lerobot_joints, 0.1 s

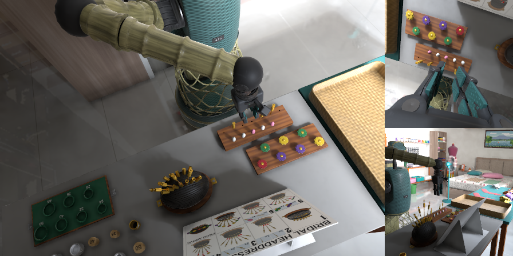R joints 143 31 49 102 -43 -73 49, 687 -92 237, -2 11 -99, -1 -99 -11, 28. Torso joints 430. Base. Camera 1040 -317 1001, -44 4 -90, 35 93 -13
{"j1.pos": 142.9, "j2.pos": 30.7, "j3.pos": 49.5, "j4.pos": 102.2, "j5.pos": -42.7, "j6.pos": -72.9, "j7.pos": 49.2, "grip.pos": 25, "t1.pos": 430.3, "forward.pos": 0.0, "left.pos": 0.0, "turn_left.pos": 0.0}

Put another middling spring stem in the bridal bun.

{"j1.pos": 142.2, "j2.pos": 25.5, "j3.pos": 50.5, "j4.pos": 102.8, "j5.pos": -42.5, "j6.pos": -70.7, "j7.pos": 53.2, "grip.pos": 25, "t1.pos": 430.3, "forward.pos": 0.0, "left.pos": 0.0, "turn_left.pos": 0.0}
